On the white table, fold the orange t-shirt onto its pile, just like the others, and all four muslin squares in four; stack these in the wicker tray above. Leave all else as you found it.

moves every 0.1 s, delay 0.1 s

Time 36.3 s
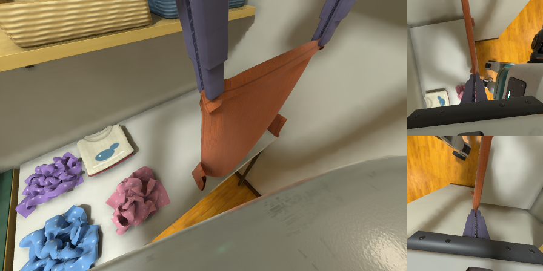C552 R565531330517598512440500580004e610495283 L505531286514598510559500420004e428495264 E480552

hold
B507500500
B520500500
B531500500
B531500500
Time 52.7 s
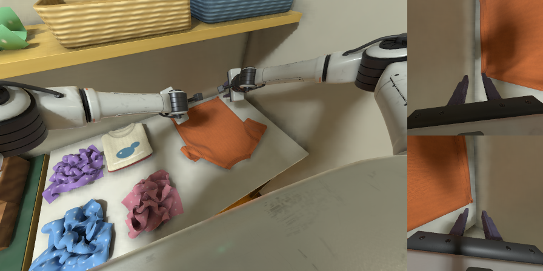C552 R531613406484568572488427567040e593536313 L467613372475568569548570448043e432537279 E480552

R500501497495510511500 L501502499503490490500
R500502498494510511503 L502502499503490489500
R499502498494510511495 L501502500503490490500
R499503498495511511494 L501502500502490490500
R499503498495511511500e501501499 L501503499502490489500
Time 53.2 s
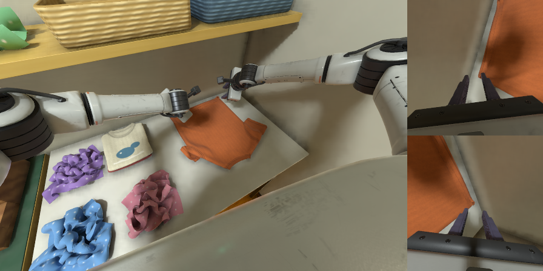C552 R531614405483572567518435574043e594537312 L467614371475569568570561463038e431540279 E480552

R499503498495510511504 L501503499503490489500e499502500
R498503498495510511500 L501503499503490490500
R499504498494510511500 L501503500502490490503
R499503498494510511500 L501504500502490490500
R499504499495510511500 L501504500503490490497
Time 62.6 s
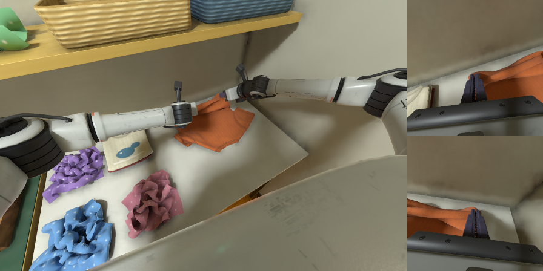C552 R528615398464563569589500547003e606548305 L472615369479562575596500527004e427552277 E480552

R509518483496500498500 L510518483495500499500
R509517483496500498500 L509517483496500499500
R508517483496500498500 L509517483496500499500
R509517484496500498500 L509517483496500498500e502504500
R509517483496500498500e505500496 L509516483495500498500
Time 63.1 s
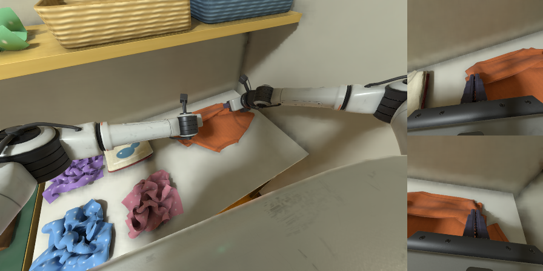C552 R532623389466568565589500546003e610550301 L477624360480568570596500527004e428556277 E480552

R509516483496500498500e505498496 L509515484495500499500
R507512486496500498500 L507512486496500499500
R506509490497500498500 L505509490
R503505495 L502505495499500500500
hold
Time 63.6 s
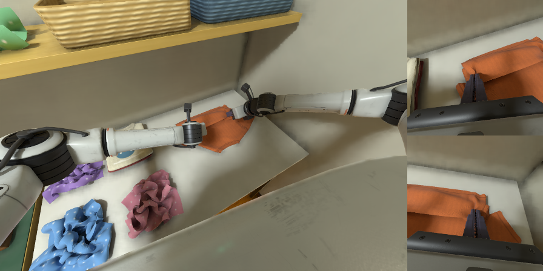C552 R536631381468574560589500546003e612549299 L481631352482574565596500527004e430558277 E480552

hold
hold
L500502500499500500500
R500502500500500500514 L500502500499500500514
R500501500 L500501500
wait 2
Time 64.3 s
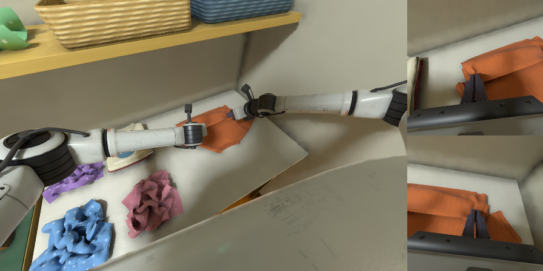C552 R537631380469574560588500547015e612550299 L482631351482574565596500527004e430558277 E480552

L500501500
hold
hold
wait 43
R500501500499500500517 L500500500500500500517
R500500500
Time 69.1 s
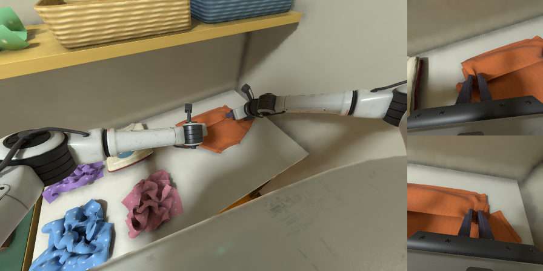C552 R537631380469574560589500547017e612549299 L482631351482574564596500527017e430558277 E480552

L500500501
hold
hold
hold
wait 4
R500490499 L501490499
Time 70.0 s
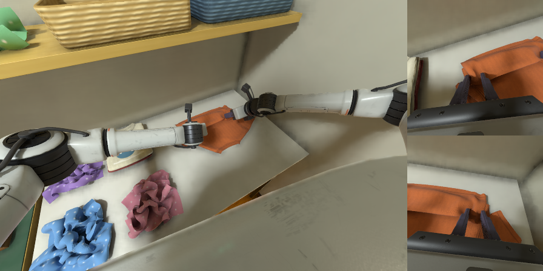C552 R537631380469574559589500547034e612549299 L482631351482574564596500527034e430558277 E480552

R501480498500501500500 L501480498
R503477497500503500500 L501477496499501500500
R504480496499506500500 L502481495498501499500
R506485497497511500500 L503486494496502499500
R509491497496515500500 L504491493495504499500
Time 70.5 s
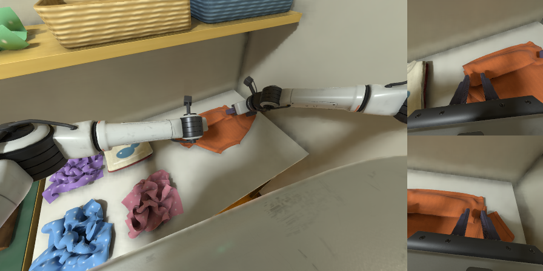C552 R538622379472575560591501542034e615546297 L482622350483575564597500526034e427553277 E480552

R510494497497516500500 L502493493495504499500
R511494498497515500500e495496505 L501494492495503499500
R512495498496515500500 L501495492496503499500
R514495498496516499500 L501496491496504500500
R515496499496516499500 L501496490495504500500
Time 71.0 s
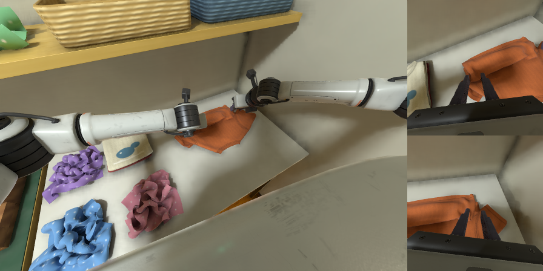C552 R544618377489579560599503514034e613545299 L484618345488581558598500519034e424550277 E480552

R517497500497515500500 L500497490495503499500
R519498500497515500500 L499498490495503499500
R520498500496516500500 L499498489495504499500
R520498500496516500500 L499498489495504499500
R521499500496515499500 L499499488495504499500
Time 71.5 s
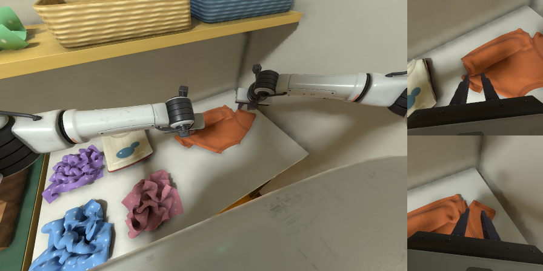C552 R554616377507583555599503484034e611544301 L483616340493586551599501512034e420548276 E480552

R524499501496515499500 L498500488495503499500
R524499501497515500500 L498500488495503499500
R519500501498512500500 L497500490496503500500
R514500501498508499500 L498500492497502500500
R507500500499504500500
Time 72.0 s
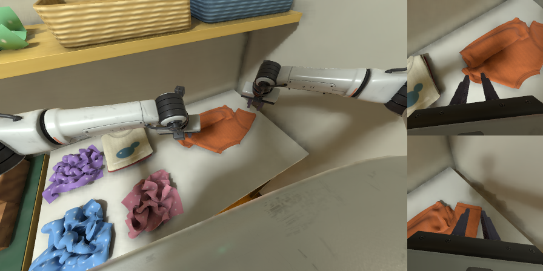C552 R565616377520586547591501459034e611544301 L482616334497590544600500506034e416547274 E480552

hold
hold
hold
R499502503 L500502501500504500500
R499504505500500499494 L500504501501508500494
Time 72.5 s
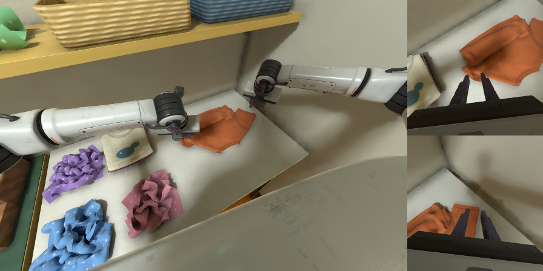C552 R568616377522587545589501454034e611544301 L482616332498591542600500505034e415547274 E480552

R500506507 L500506502501511500500
R500507508e495500504 L501507503501514499500
R499508507501500500504e495499504 L501508502501516499504
R499508507 L501508502501516500500
R499508507501500500500 L501509502501515500500
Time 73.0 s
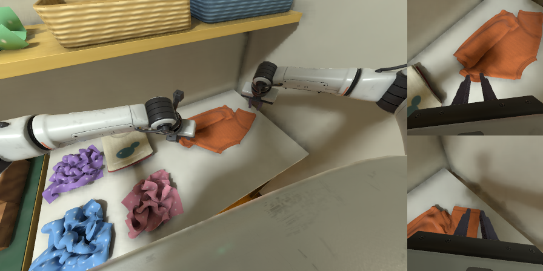C552 R567619381523586545589500454028e608544303 L482619333508590543598500482028e410548271 E480552

R500510506 L501509501501515499500
R500510504501500499500 L501509501501516499500
R500509504 L501509501501516499500e492501495
R499509504 L501510500501515499500
R500510502501500500500 L501510500501514500500
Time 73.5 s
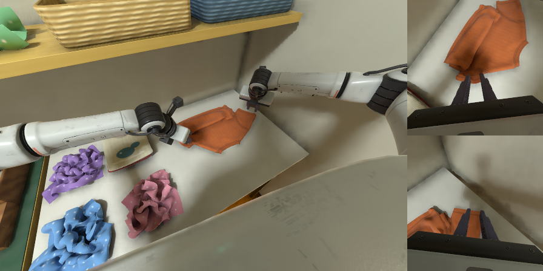C552 R567624383524585546589500454028e605546305 L483624334520589541590500456028e406550269 E480552

R500511501 L502511500501511500500
R500511501 L501511500501508500500
R500512500 L500512499
R500512499 L500512500
R500509500 L500510500
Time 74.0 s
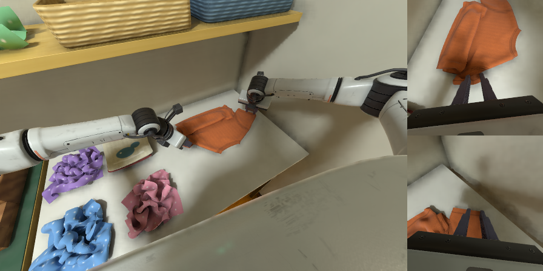C552 R567630384524585547589500454028e604549306 L484631334529588537579500438028e404553267 E480552

R500506501 L500507499
R500504500
hold
hold
R500503500500500500490 L500504500499500500490
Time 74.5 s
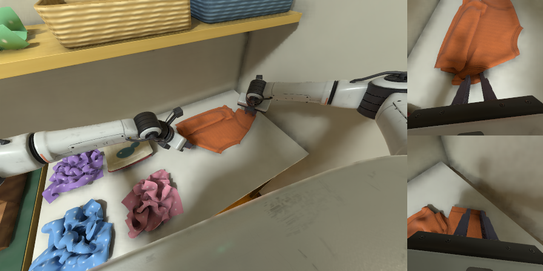C552 R567633385524585547589500454028e603550306 L484633334529588538579500438028e405554267 E480552

R500503500500500500490 L500504500499500500490
R500503499499500500490 L500503499499500500490
hold
hold
R501503500500500500503
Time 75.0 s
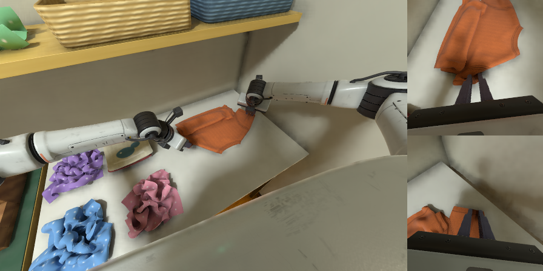C552 R567633385524585547589500454018e603550306 L484633334529588537579500438019e405554267 E480552

R501503500500500500495 L499504500500500501494
R501503499499500500500
hold
hold
R501503499499500500490
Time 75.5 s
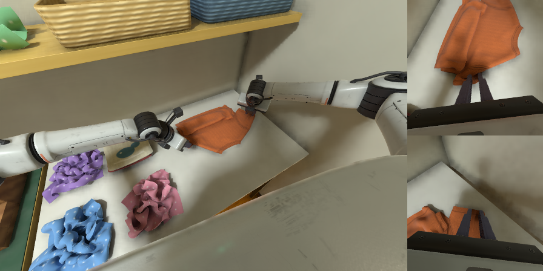C552 R567633385524585547589500454015e604550306 L484633334529588538578500438013e405554267 E480552

hold
R501503500500500500497 L499503500499500500495
hold
hold
hold
R501503499499500500495 L500504499500500501495
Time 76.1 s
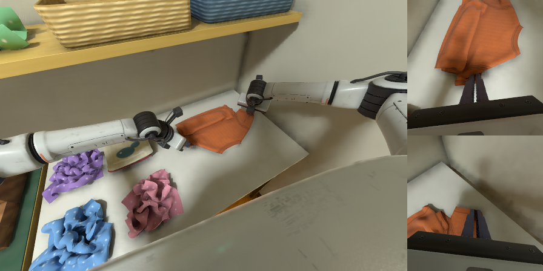C552 R567633385524584548589501454008e604550306 L484633334530588537578500438007e405554267 E480552

hold
L500504499499500500500
hold
hold
hold
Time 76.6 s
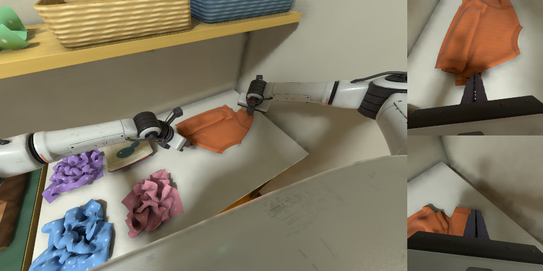C552 R567633385524585548589501454002e604550306 L484633334530588537578500438003e405555267 E480552

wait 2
R501499498 L497496497
R502494497 L494487495
R503487496 L492476494
R503483495 L492471491
R503485494 L491474491
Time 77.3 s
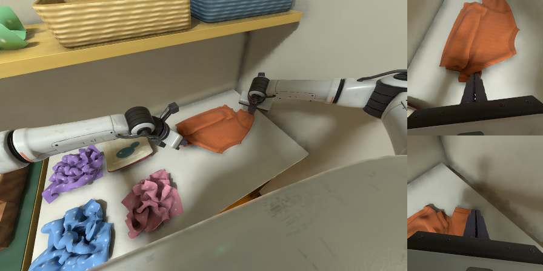C552 R568629383524585547589500454002e605549305 L481625332529588537578500438003e401551265 E480552

R503488494 L493481491e491484495
R504492494499501498500 L494491491499505503500e496489498
R505495493497502496500 L495497491499510505500e498493499
R504497492497502495500 L496500491499512506500
R504497492497502495500 L496501490499513507500
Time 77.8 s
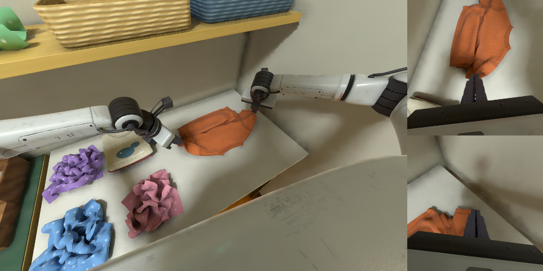C552 R570624379528585545588496453002e608546303 L477619327528590534572503431003e397545263 E480552

R504497492496502495500 L498501488499514508500
R504498492496502494500 L498500488498514508500
R504498491497501494500 L498500489498514508500
R504498490497502495500 L498501488499514507500
R505498490497502495500 L499501487499514507500
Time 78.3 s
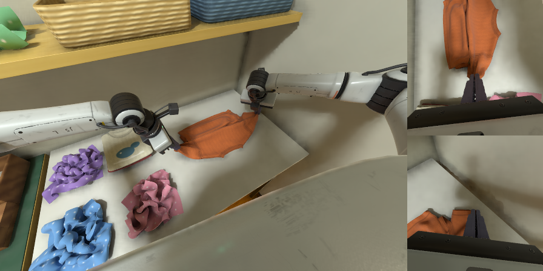C552 R572622374538584538586484451002e605546305 L476619321523594525550511414003e398541264 E480552

R505498490496502495500e495495504 L500501487498514507500
R505498490496502495500 L501500487498515508500
R505499489497502495500 L501500486499515508500
R506499488497502494500 L502500487499514507500
R507499488496502494500 L502501486499513507500
